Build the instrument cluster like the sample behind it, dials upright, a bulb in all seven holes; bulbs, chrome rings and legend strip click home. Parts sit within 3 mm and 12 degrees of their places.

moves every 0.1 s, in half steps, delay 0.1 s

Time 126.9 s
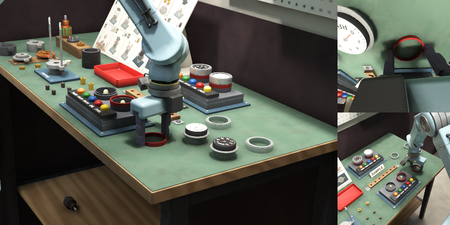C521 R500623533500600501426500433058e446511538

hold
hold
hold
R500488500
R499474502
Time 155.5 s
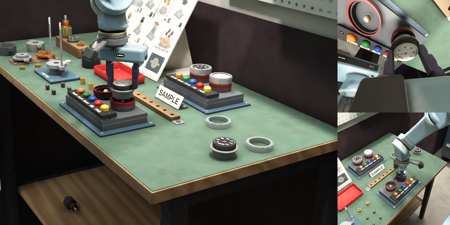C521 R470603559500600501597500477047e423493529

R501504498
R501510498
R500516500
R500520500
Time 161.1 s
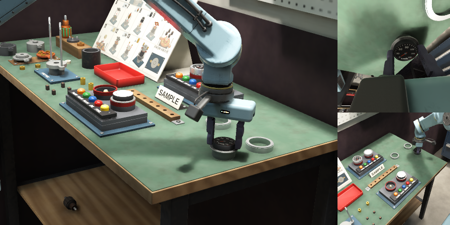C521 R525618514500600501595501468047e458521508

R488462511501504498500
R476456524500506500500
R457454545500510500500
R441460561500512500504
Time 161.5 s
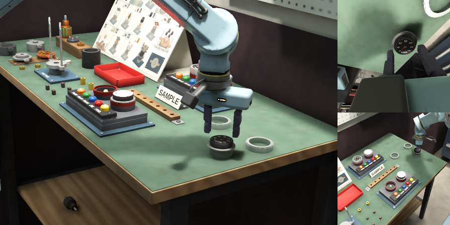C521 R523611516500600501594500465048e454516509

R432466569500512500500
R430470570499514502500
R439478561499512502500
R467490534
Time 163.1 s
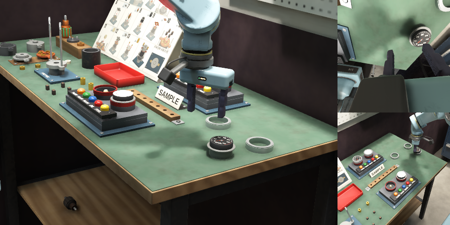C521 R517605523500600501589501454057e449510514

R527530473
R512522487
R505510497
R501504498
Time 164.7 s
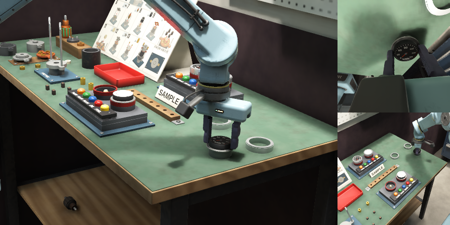C521 R524618516500600500589500454048e458520511

hold
R500500500500500500492
hold
R500498500
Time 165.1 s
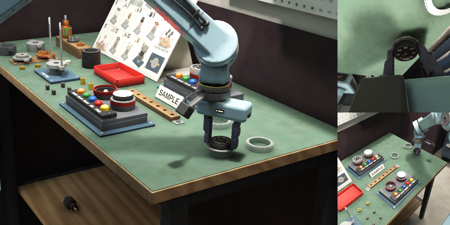C521 R524618516500600501589501454047e458520510

R500488500
R497476501
R489464509500504500500
R478456524500508500500
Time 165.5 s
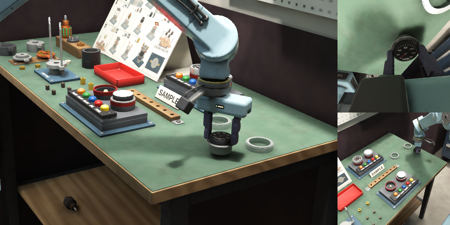C521 R523615516500600501589501454047e457519511

R459454544500512500500
R442458559500514500500
R432464569500514500500
R432470571500514500500
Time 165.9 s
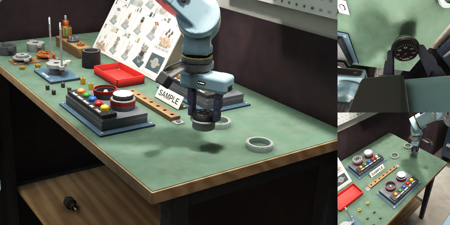C521 R514605526500600501584500446047e449510516

R431474573500514500500
R429478574500514500500
R429482572499514502500
R429484572499514502500
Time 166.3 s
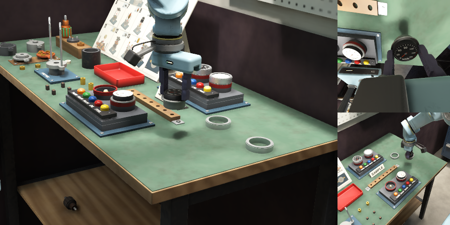C521 R500601540500600501578500438047e437501524

R429486574500514500500
R429488574500514500500
R426490575500516500500
R429494572500516500500
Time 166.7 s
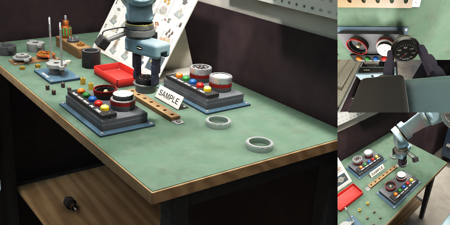C521 R485598556500600500571500430047e427496531

R428498576500514500500
R429506572500514500500
R435514568502514501500
R442522559502512501500
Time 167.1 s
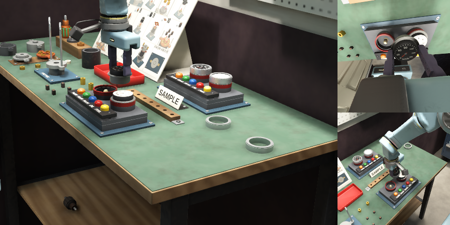C521 R468598574500600500561500421047e418493538

R463526539500508500500
R481524519500506500500
R494514505
hold
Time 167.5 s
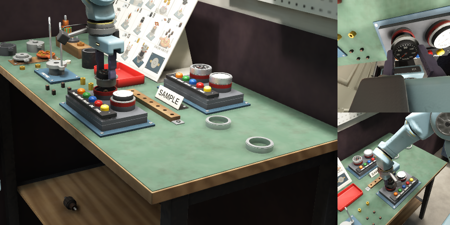C521 R461603581500600501557501418047e417494544

hold
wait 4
R500502500
R498504499
R499510497
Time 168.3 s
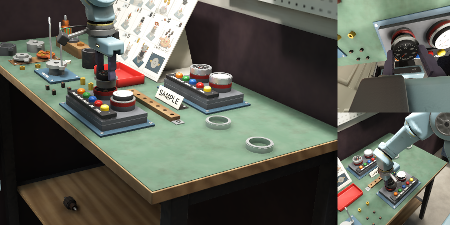C521 R461604581500600501557501418047e417494544

R501516498
R500520500
R499522502
R498518499
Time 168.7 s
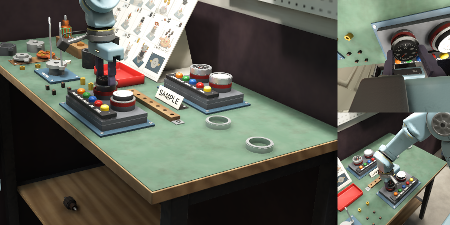C521 R461607581500600501557501418047e419495545

R500514500
hold
hold
R500502500500500500510
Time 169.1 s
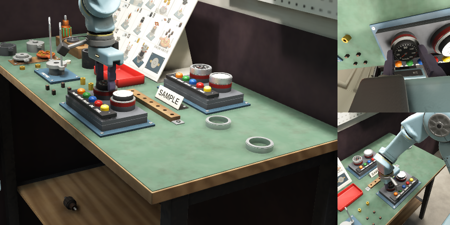C521 R460610581500600500557500418047e420497547

R500502500500500500506
hold
hold
R500500500
R499496502
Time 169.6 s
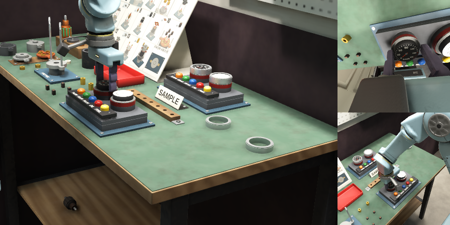C521 R460610581500600500557500418053e420497547

R497492501
R497482501
R503474499500500500515
R523468488
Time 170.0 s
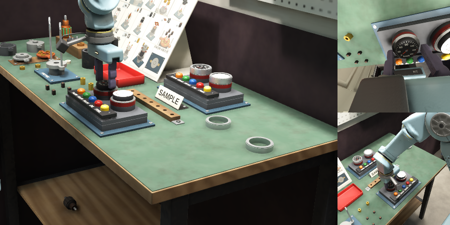C521 R460607581500600501557500418053e419496546

R546468473
R572476457
R585488449500502500500
R593498445
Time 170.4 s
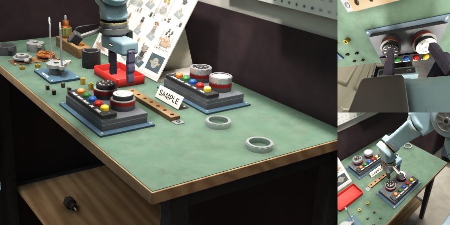C521 R469602576500600501557500418068e421495542

R595502444500502500500
R595504444
R593506443
R593510443500502500500
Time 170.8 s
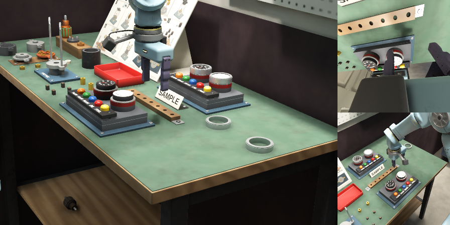C521 R492602562500600501556501417068e432500537

R595512444
R593514445498502499500
R593514443
R593518443500502500500
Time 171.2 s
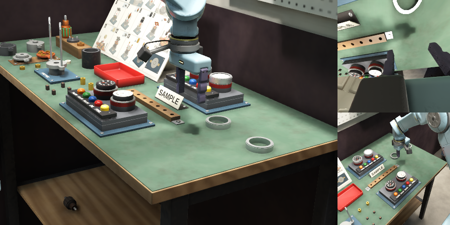C521 R512604550499600500555500416068e444508532

R593520445
R590522446501502498500
R590526446
R585532449500502500500
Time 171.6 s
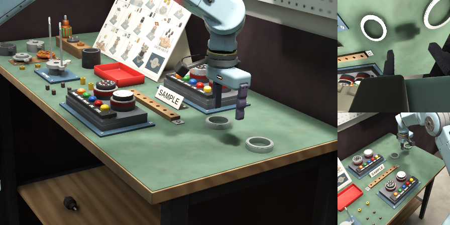C521 R532608538500600501554501416068e458522527

R574536456
R549534469
R526526485
R510514495
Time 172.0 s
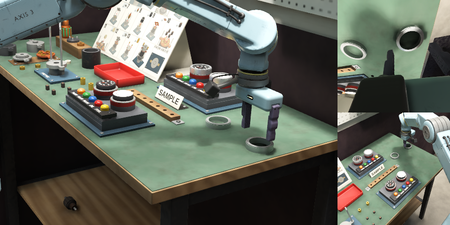C521 R545615530499600501553501415068e468538522

hold
hold
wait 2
R503504503
R505512504
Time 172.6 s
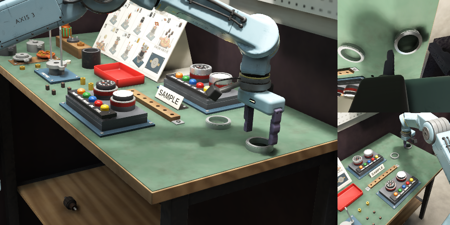C521 R546617529499600501553501415068e469540522

R503524503
R500528500
R501522498
R501512498500502500460
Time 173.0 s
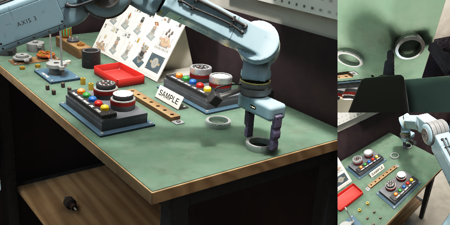C521 R547621530499600501553501415068e471543522

R501504498500502500460
R501502498500500500460
R501500498500500500460
R500500500500500500490
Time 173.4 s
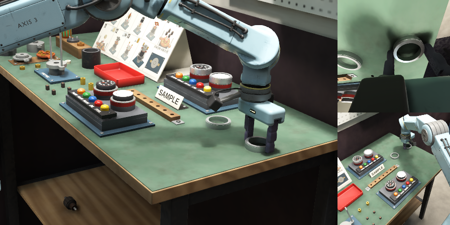C521 R547623530499600501553501415058e471544522

R500500500500500500490
R500500500500500500490
hold
hold
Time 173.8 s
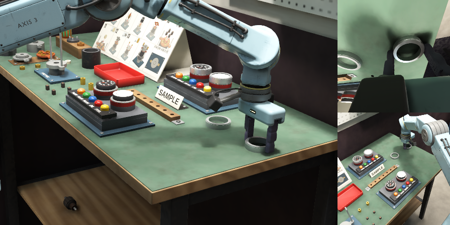C521 R547623529499600500553501415057e471544522

hold
R500488500
R497476501
R485466508
R466462516
R441458528
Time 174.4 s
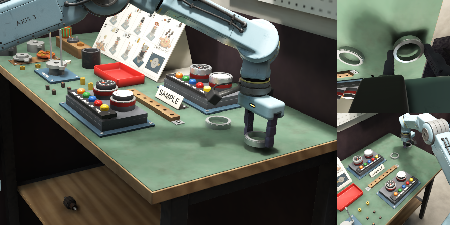C521 R546619530499600500552501415057e469540523

R422460536
R410464541
R408468540
R407472542
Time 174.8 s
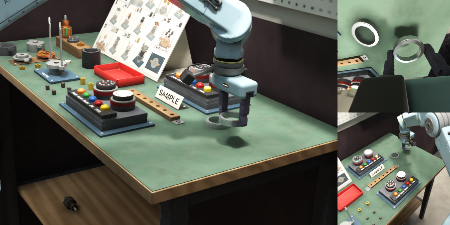C521 R530610537500600500552500415057e459523526

R407474544
R407478542
R405480542500498500500
R405482542
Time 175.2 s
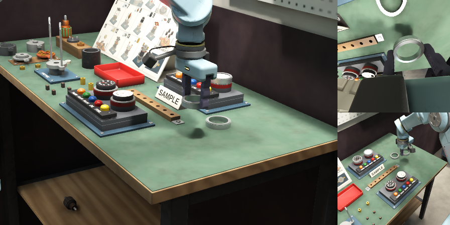C521 R513605545500600500552500415057e445508530

R405484544
R407488544
R407494542
R412502540
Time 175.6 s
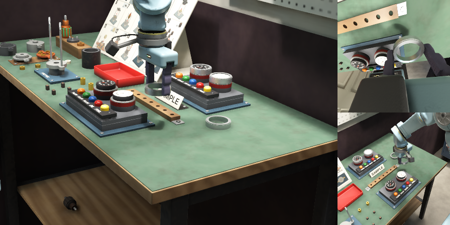C521 R489601556500600500553500415057e431499533

R420510536
R444516526
R473518513
R491512503
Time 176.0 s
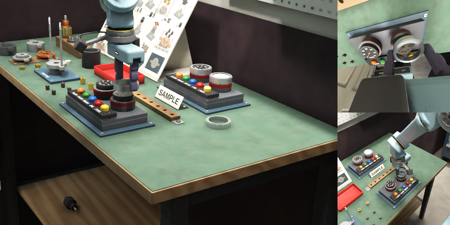C521 R473603563500600500553500415057e422494536

R497504501
hold
hold
hold
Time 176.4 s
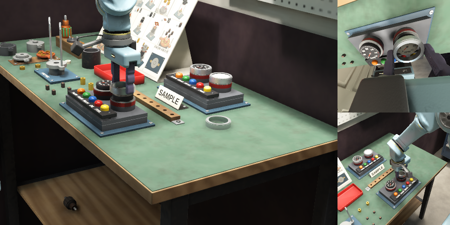C521 R472605564500600500553500415057e423495537

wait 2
R500502500
R501504498
R501508498
R500510500
R500514500
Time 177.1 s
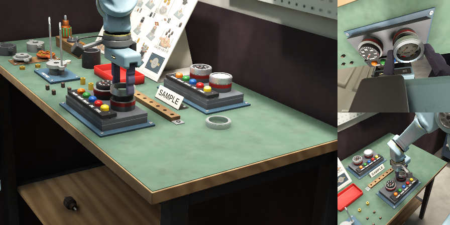C521 R472606563500600500553500415057e423495537

R500516500
R500512500
hold
hold
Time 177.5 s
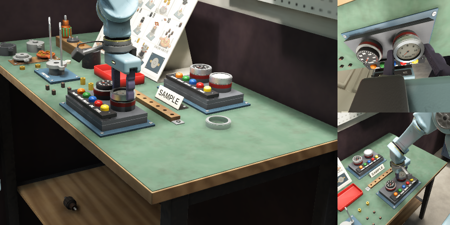C521 R472609564500600500553500415057e425496538

hold
R500500500500500500510
R500500500500500500507
hold
hold
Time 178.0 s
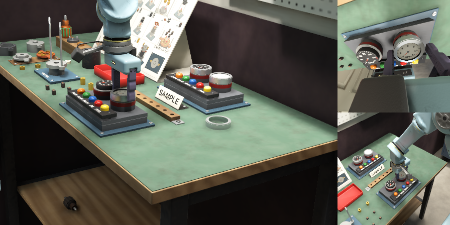C521 R472609564500600500553500415064e425496538

R500498500
R499494502
R499488502
R497482501
